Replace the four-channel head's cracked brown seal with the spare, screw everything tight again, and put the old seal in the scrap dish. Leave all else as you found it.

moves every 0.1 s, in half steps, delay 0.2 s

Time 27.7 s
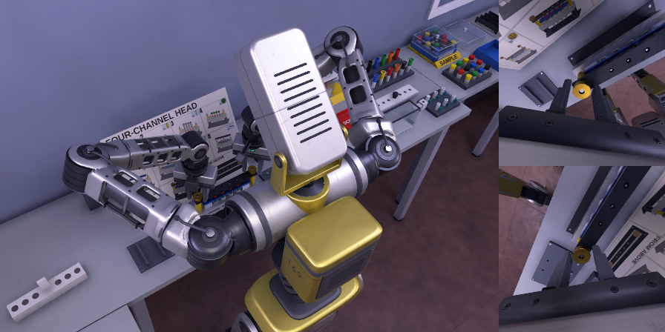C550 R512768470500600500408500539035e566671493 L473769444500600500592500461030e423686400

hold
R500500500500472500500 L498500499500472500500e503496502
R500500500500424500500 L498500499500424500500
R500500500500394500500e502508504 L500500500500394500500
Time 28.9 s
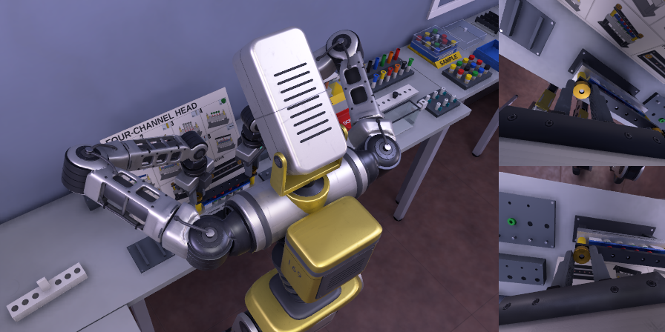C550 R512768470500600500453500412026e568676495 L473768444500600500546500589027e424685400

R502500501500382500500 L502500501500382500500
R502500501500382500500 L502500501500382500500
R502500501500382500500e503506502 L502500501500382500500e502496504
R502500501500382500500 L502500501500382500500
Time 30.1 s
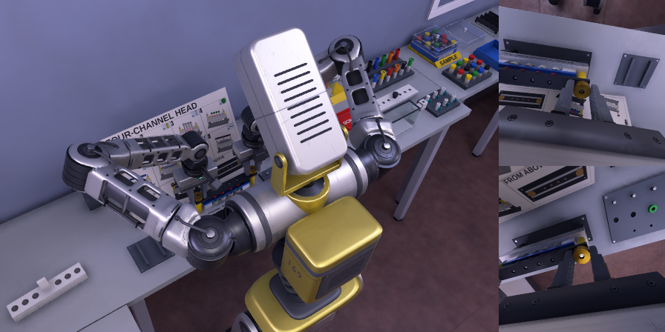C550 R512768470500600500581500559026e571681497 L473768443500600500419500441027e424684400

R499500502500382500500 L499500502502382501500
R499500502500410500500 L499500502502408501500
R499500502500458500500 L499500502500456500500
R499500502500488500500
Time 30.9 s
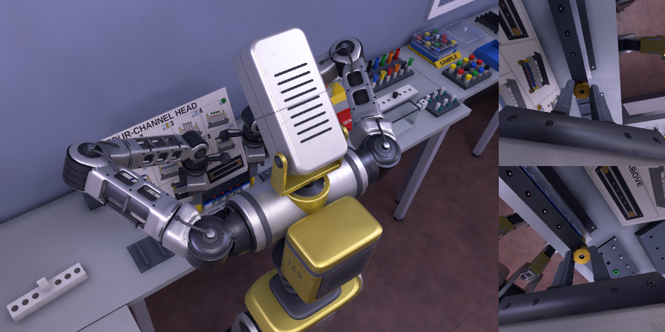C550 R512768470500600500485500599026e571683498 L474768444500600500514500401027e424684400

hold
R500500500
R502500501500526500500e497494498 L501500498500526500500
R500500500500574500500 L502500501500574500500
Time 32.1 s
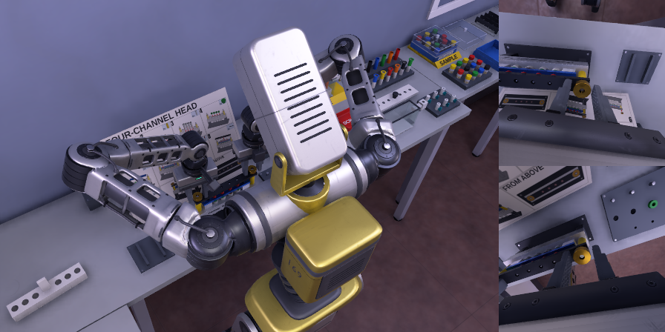C550 R512768470500600500594500533035e570680497 L473768444500600500406500466035e424684400

R500500500500618500500 L500500500500616500500
R500500500500618500500 L500500500500618500500e502498501
R500500500500618500500e499488497 L500500500500618500500
R500500500500616500500 L502500501500618500500
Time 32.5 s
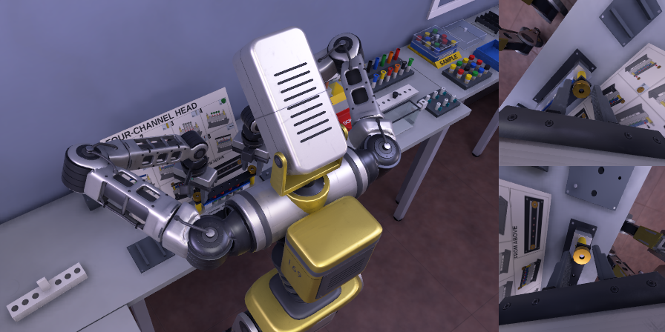C550 R512768470500600500579500438035e569679496 L473768444500600500421500561035e424684400

R500500500500616500500 L500500500500618500500
R500500500500618500500e498490496 L500500500500616500500e501498503
R500500500500618500500 L500500500500616500500
R500500500500618500500 L500500500500618500500
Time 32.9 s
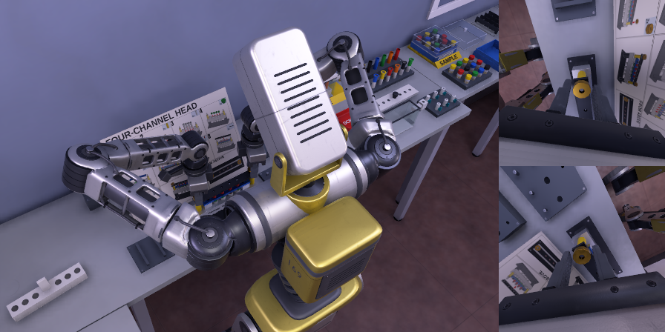C550 R512768470500600500513500401035e569677496 L473768444500600500488500599035e424685400

R500500500500618500500e494488494 L500500500500618500500e500500500
R500500500500616500500 L499500502500618500500
R500500500500616500500 L500500500500618500500e500498500
R500500500500618500500 L500500500500616500500
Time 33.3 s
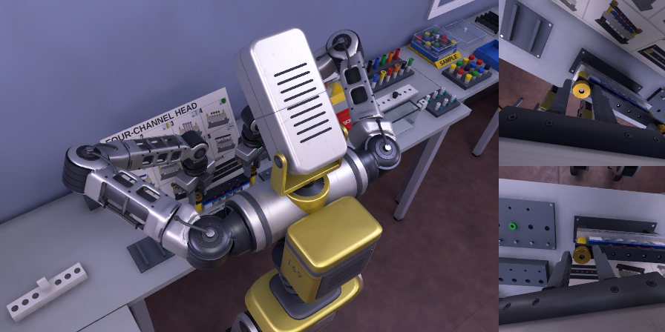C550 R512768470500600500423500436035e568674495 L473768444500600500577500564035e424685400

R500500500500618500500 L500500500500616500500
R500500500500618500500e490482491 L500500500500618500500e498498499
R500500500500590500465 L500500500500592500466
R500500500501542498500 L500500500500544500500
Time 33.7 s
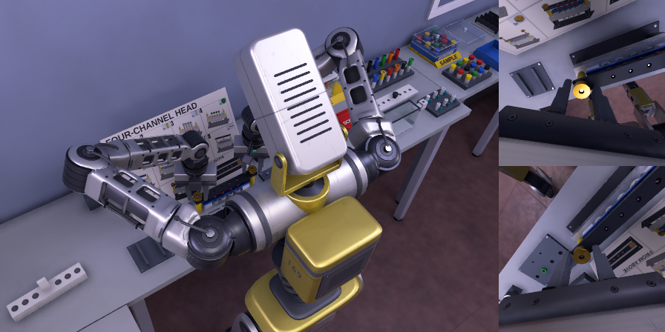C550 R512768470500600500400500509035e567673494 L473768444500600500600500492035e424685400

R500500500500512500500
hold
R500500500500472500500 L500500500500472500500
R500500500500424500500 L500500500500426500500
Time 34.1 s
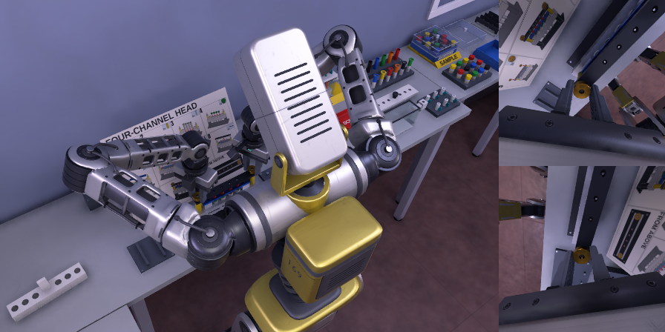C550 R512768470500600500413500549027e566670493 L473768444500600500587500452027e424685400

R500500500500394500500 L500500500500394500500e502496501
R500500500500384500500 L500500500500384500500
R500500500500382500500 L500500500500382500500
R500500500500382500500e504508505 L500500500500382500500e501498498
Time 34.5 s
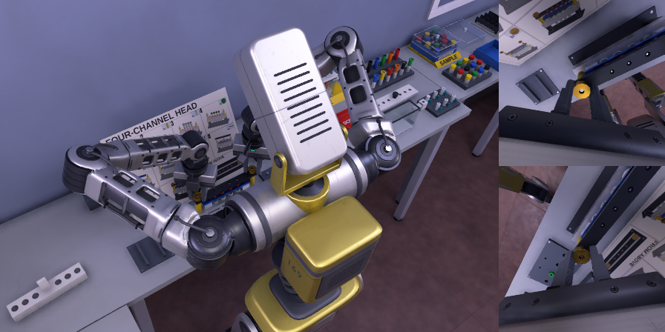C550 R512768470500600500400500503027e567672494 L473768444500600500600500497027e424685400

R500500500500382500500 L500500500500382500500
R500500500500382500500 L500500500502382501500
R500500500500384500500 L500500500502382501500e502496501
R500500500500384500500 L502500501500384500500
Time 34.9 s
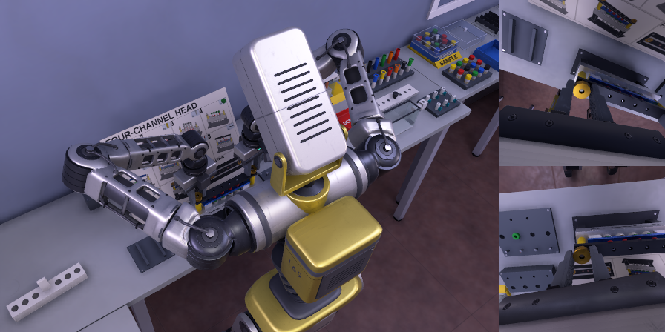C550 R512768470500600500435500424027e568675495 L473768444500600500565500576027e424685400

R500500500500382500500e503504502 L502500501500384500500
R500500500500382500500 L502500501500382500500e500496500
R500500500500382500500 L502500501500382500500
R500500500500382500500 L502500501500382500500
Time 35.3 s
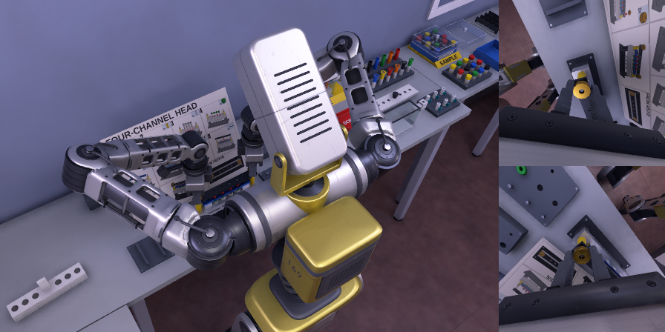C550 R512768470500600500519500402027e569677496 L473768444500600500481500598027e424685400

R500500500500382500500e503506502 L502500501500382500500e502498504
R500500500500382500500 L501500503502382501500
R500500500500382500500 L501500503502382501500
R500500500500384500500e503504502 L501500503502382501500e500496500
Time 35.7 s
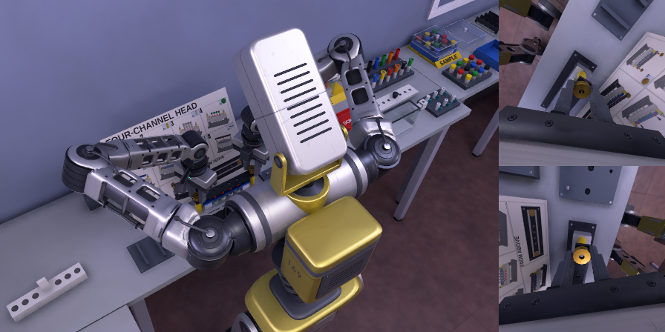C550 R512768470500600500588500453027e570679497 L473768443500600499412500547027e424684400

R500500500500384500500 L501500503502384501500
R499500502500382500500 L501500503502384501500e502496501
R499500502500382500500e503504502 L499500502502382501500
R499500502500382500500 L499500502500382500500
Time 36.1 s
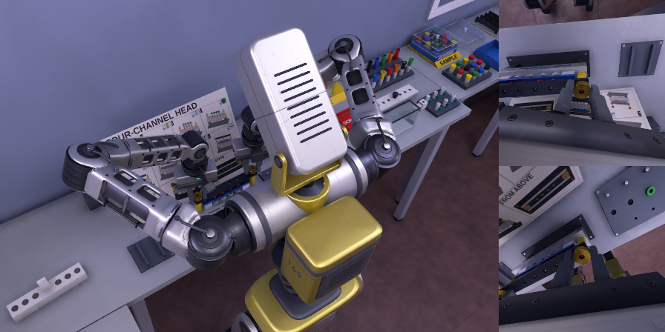C550 R512768470500600500592500539027e570680497 L473768443500600500408500461027e424684400

R500500500500382500500 L499500502500382500500
R500500500500382500500e502502501 L499500502500382500500e502496501
R500500500500410500500 L499500502500410500500
R500500500500456500500 L499500502500456500500
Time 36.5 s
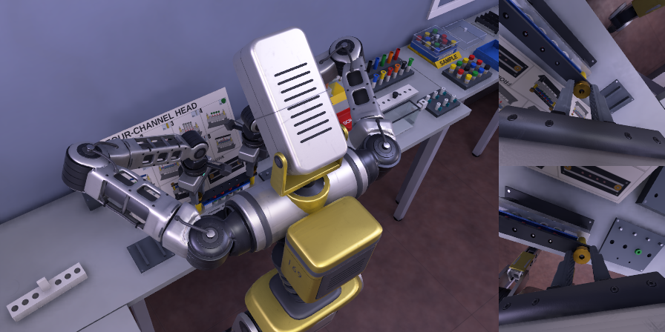C550 R512768470500600500516500599027e571682498 L473768444500600500484500401027e424683400

R500500500500488500510 L499500502500488500510
R500500500500500500508 L499500502500500500508
hold
hold
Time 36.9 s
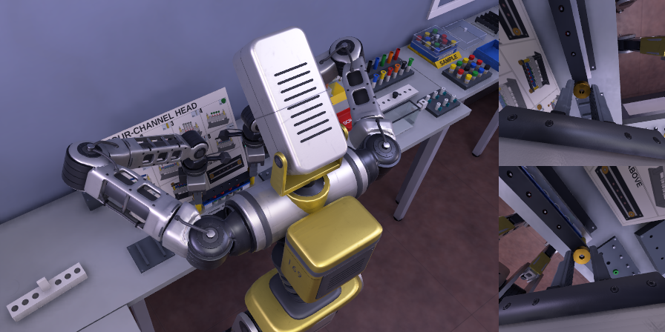C550 R512768470500600500485500599036e571682498 L473768444500600500515500401037e424683400

R500500500500526500500 L501500498500526500500
R500500500500574500500 L501500498500574500500
R500500500500606500500e497492498 L498500499500606500500e501498498
R500500500500616500500 L498500499500616500500
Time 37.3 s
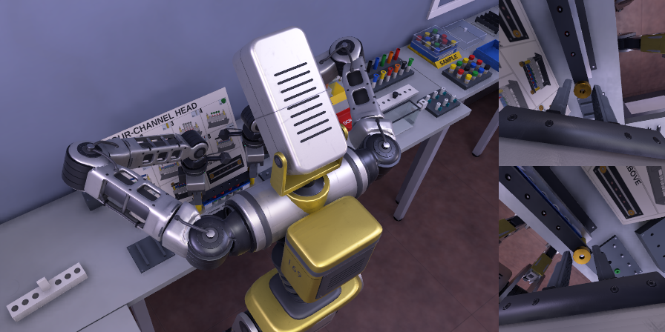C550 R512768470500600500502500600035e571682498 L473768444500600500498500400035e424684400

R500500500500618500500 L500500500500618500500
R500500500500618500500e498492499 L500500500500618500500e500500500
R500500500500618500500 L500500500500618500500
R500500500500616500500 L500500500500618500500
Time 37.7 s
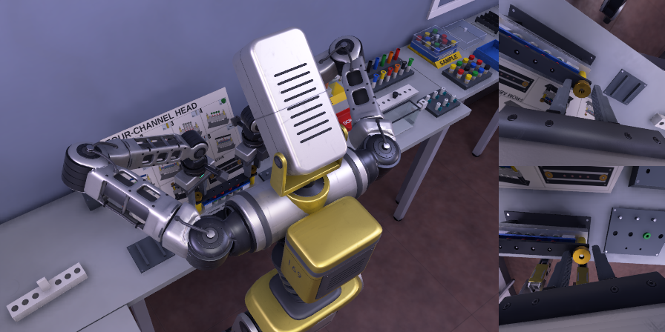C550 R512768470500600500571500571035e571681497 L473768444500600500429500429035e424684400

R500500500500616500500e499492497 L500500500500616500500e501500503
R499500502500618500500 L500500500500616500500
R500500500500618500500 L500500500500618500500
R500500500500618500500e498490496 L500500500500618500500e501500503
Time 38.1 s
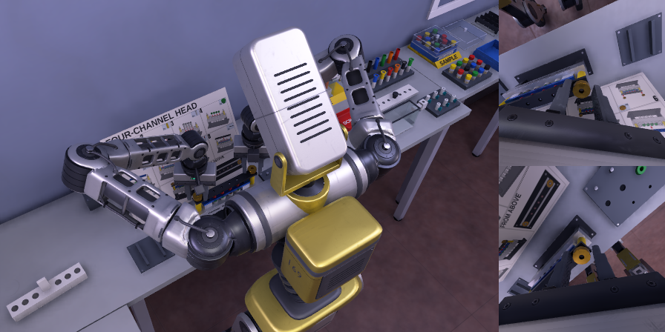C550 R512768470500600500599500490035e570680497 L473768444500600500401500510035e424684400

R500500500500618500500 L500500500500618500500
R500500500502618501500 L500500500500618500500
R500500500502616501500e496490495 L500500500500616500500e500500500
R500500500500616500500 L500500500500616500500
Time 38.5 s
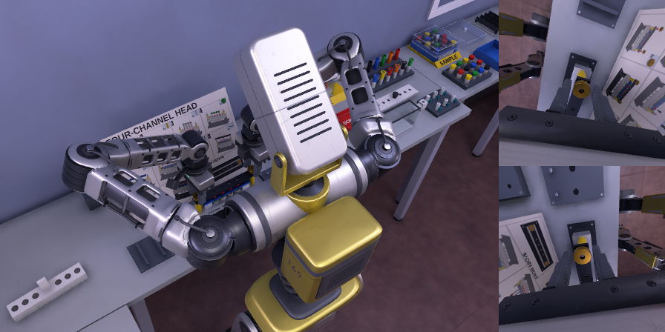C550 R512768470500600500544500410035e569678496 L473768444500600500456500590035e424685400

R500500500500618500500 L500500500500618500500e500498500
R500500500500618500500 L500500500500618500500
R500500500500618500500e494486494 L500500500500618500500
R500500500500618500500 L500500500500618500500e500500500
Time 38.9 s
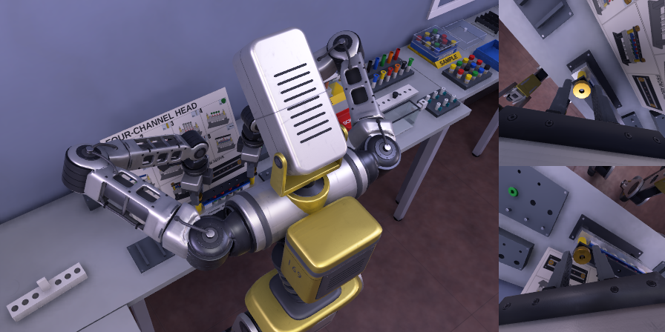C550 R512768470500600500468500405035e569676495 L473768444500600500531500595035e424685400

R500498500500616500500 L500500500500616500500
R498500499500616500500 L500500500500616500500e500498500
R500500500500618500500 L500502500500618500500
R500500500500618500500 L500500500500618500500
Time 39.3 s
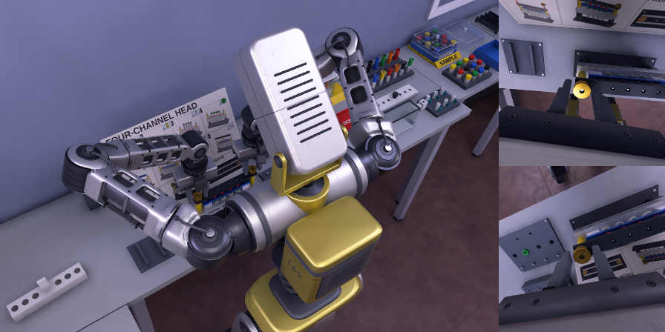C550 R512768470500600500406500465035e567673494 L473768444500600500594500535035e424685400

R500500500500590500500 L500500500500590500500e502498501
R500500500500544500500 L500500500500544500500
hold
hold
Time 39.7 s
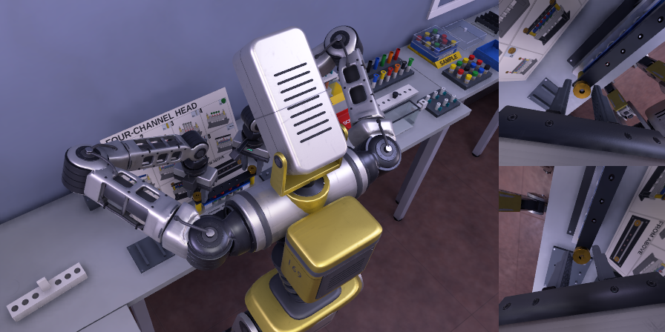C550 R512768470500600500410500544035e566671493 L473768444500600500590500456035e424685400

R500500500500498500465 L500500500500498500465
hold
L500500500500500500500
hold
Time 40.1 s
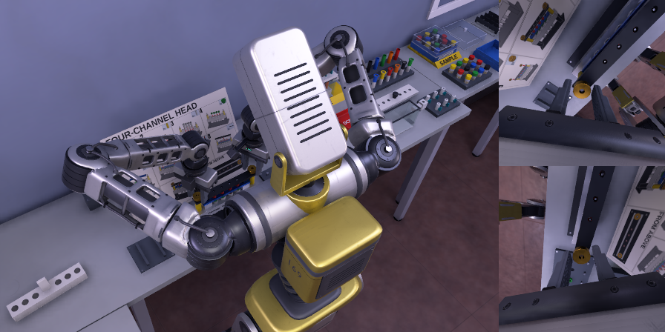C550 R512768470500600500412500548029e566671493 L473768444500600500588500452033e424685400

R500500500500492500500 L500500500500492500500
R500500500500450500500 L500500500500450500500
R500500500500406500500e503504502 L500500500500406500500
R500500500500388500500 L500500500500388500500
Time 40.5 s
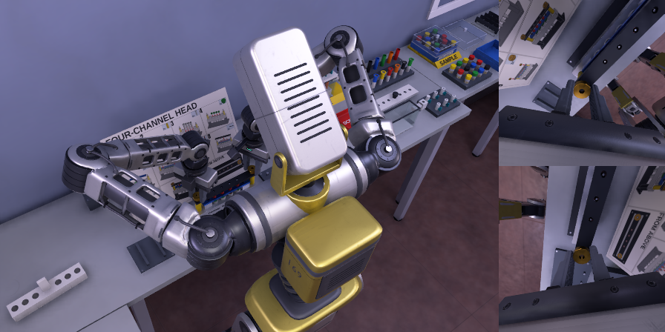C550 R512768470500600500411500546026e566671493 L473768444500600500589500454026e424685400

R500500500500384500500 L500500500500384500500e502496501
R500500500500382500500 L500500500500382500500
R500500500500382500500 L500500500500382500500
R500500500500382500500 L500500500500382500500e500496500
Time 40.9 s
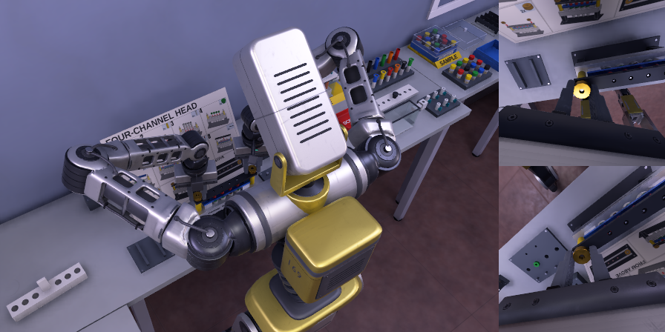C550 R512768470500600500405500470026e567673494 L473768444500600500595500530025e424685400

R500500500500382500500 L500500500500382500500
R500500500500382500500e505504503 L500500500500382500500
R500500500500384500500 L500500500500382500500
R500500500500384500500 L500500500500384500500e502496501
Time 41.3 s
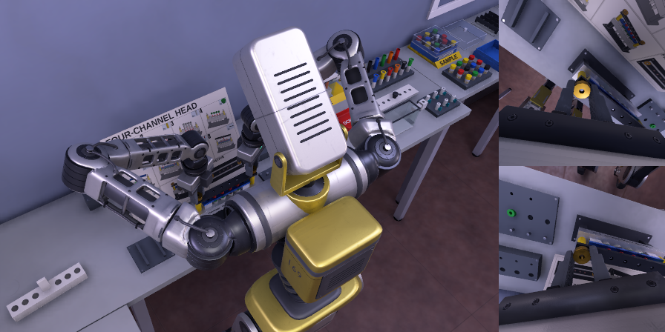C550 R512768470500600500475500403026e569676496 L473768444500600500525500597025e424685400

R500500500500382500500 L500500500500384500500
R500500500500382500500e503506502 L500500500500382500500
R500500500500382500500 L500500500500382500500e502496501
R500500500500382500500 L499500502500382500500
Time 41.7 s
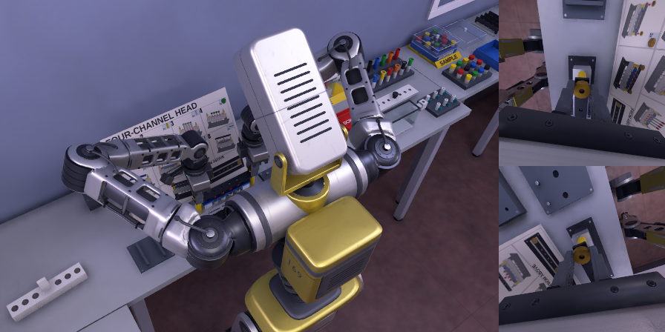C550 R512768470500600500550500413026e570678496 L473768444500600500450500587025e424684400

R500500500500382500500 L499500502500382500500
R500500500500382500500e503506502 L499500502500382500500e503496502
R500500500500382500500 L499500502500382500500
R500500500500382500500 L499500502500382500500
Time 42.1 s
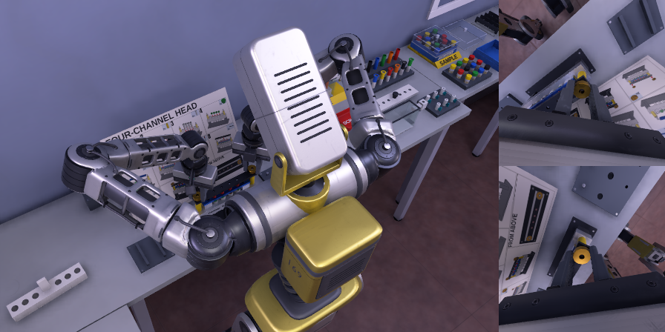C550 R512768470500600500599500485026e570680497 L473768444500600500401500515025e424684399

R500500500500384500500e502504501 L499500502500382500500e502496501
R500500500500384500500 L499500502499382502500
R500500500500382500500 L499500502500382500500
R500500500500382500500e502502501 L499500502500382500500e502496501
